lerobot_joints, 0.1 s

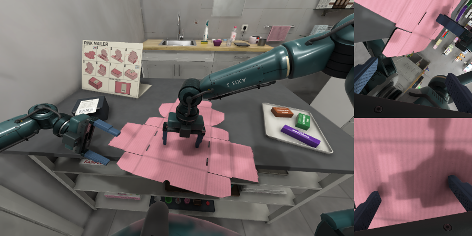R joints 117 24 -123 107 -70 58 80, 425 -65 21, 3 10 -99, -15 -98 -11, 110. L joints 68 62 -75 97 -34 78 -157, 392 166 69, -35 -85 -40, 18 -48 86, 110. Torso joints 314. Camera 114 -10 393, 77 -10 -63, -12 -99 0
{"right_j1.pos": 117.5, "right_j2.pos": 23.7, "right_j3.pos": -123.2, "right_j4.pos": 106.9, "right_j5.pos": -69.5, "right_j6.pos": 57.8, "right_j7.pos": 79.8, "right_grip.pos": 100, "left_j1.pos": 68.1, "left_j2.pos": 61.5, "left_j3.pos": -74.8, "left_j4.pos": 96.5, "left_j5.pos": -34.4, "left_j6.pos": 78.1, "left_j7.pos": -157.5, "left_grip.pos": 100, "t1.pos": 313.8}

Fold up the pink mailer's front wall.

{"right_j1.pos": 117.0, "right_j2.pos": 23.9, "right_j3.pos": -123.9, "right_j4.pos": 106.9, "right_j5.pos": -69.5, "right_j6.pos": 56.4, "right_j7.pos": 81.3, "right_grip.pos": 100, "left_j1.pos": 68.2, "left_j2.pos": 61.6, "left_j3.pos": -75.0, "left_j4.pos": 97.0, "left_j5.pos": -35.3, "left_j6.pos": 77.2, "left_j7.pos": -157.0, "left_grip.pos": 100, "t1.pos": 314.0}
